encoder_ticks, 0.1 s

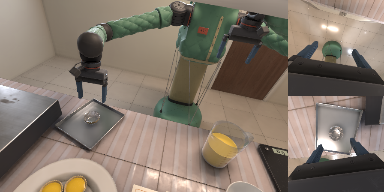R joints 66 54 -54 85 71 -94 19, 894 -488 123, 18 2 -98, 9 -100 -1, 88. L joints 85 32 -65 116 96 -112 84, 640 43 304, 0 0 -100, 0 -100 0, 110. Torso joints 578. Camera 1336 -211 540, -78 -12 -62, -23 97 11
2796,2665,1429,3021,2855,983,2267,88,3020,2411,1314,3367,3144,770,3008,110,578

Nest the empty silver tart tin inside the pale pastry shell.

2803,2671,1434,3033,2863,968,2273,88,3019,2411,1313,3367,3143,770,3007,110,578
